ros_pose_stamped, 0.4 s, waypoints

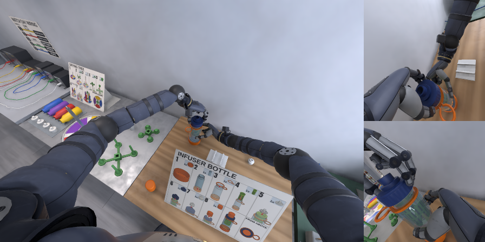R 625 23 93, -15 91 -39, 99 16 0, 62, tips 15 7 124, 24 84 125, 7 84 125, -10 43 56, -22 42 51. L 621 32 199, 0 1 -100, -50 87 1, 62, tips 15 -8 124, 24 -86 126, 6 -86 125, -10 -41 57, -21 -41 52. Base. Camera 126 16 752, 65 13 -75, 20 -98 0
right_pose: {position: {x: 0.6247, y: 0.0230, z: 0.0932}, orientation: {x: -0.539, y: -0.635, z: -0.358, w: 0.422}}
right_gripper: {position: 0.0624}
right_thumb: {thumb_x: 0.0152, thumb_y: 0.0068, thumb_z: 0.1244}
right_index: {index_x: 0.0245, index_y: 0.0843, index_z: 0.1250}
right_middle: {middle_x: 0.0068, middle_y: 0.0839, middle_z: 0.1252}
right_ring: {ring_x: -0.0104, ring_y: 0.0431, ring_z: 0.0557}
right_little: {little_x: -0.0221, little_y: 0.0422, little_z: 0.0511}
left_pose: {position: {x: 0.6209, y: 0.0324, z: 0.1986}, orientation: {x: -0.256, y: 0.967, z: 0.004, w: 0.001}}
left_gripper: {position: 0.0624}
left_thumb: {thumb_x: 0.0148, thumb_y: -0.0083, thumb_z: 0.1244}
left_index: {index_x: 0.0241, index_y: -0.0858, index_z: 0.1257}
left_middle: {middle_x: 0.0060, middle_y: -0.0856, middle_z: 0.1253}
left_ring: {ring_x: -0.0098, ring_y: -0.0408, ring_z: 0.0570}
left_little: {little_x: -0.0215, little_y: -0.0406, little_z: 0.0519}
base: {forward: 0.0000, left: 0.0000, turn_left: 0.000}

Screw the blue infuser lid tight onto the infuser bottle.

right_pose: {position: {x: 0.6249, y: 0.0230, z: 0.0928}, orientation: {x: -0.539, y: -0.635, z: -0.358, w: 0.422}}
right_gripper: {position: 0.0474}
right_thumb: {thumb_x: 0.0192, thumb_y: 0.0507, thumb_z: 0.1144}
right_index: {index_x: 0.0226, index_y: 0.0617, index_z: 0.1215}
right_middle: {middle_x: 0.0054, middle_y: 0.0626, middle_z: 0.1200}
right_ring: {ring_x: -0.0106, ring_y: 0.0435, ring_z: 0.0554}
right_little: {little_x: -0.0214, little_y: 0.0413, little_z: 0.0507}
left_pose: {position: {x: 0.6220, y: 0.0314, z: 0.1982}, orientation: {x: 0.097, y: 0.995, z: 0.003, w: 0.001}}
left_gripper: {position: 0.0479}
left_thumb: {thumb_x: 0.0154, thumb_y: -0.0263, thumb_z: 0.1226}
left_index: {index_x: 0.0235, index_y: -0.0767, index_z: 0.1255}
left_middle: {middle_x: 0.0064, middle_y: -0.0762, middle_z: 0.1242}
left_ring: {ring_x: -0.0107, ring_y: -0.0434, ring_z: 0.0556}
left_little: {little_x: -0.0211, little_y: -0.0406, little_z: 0.0519}
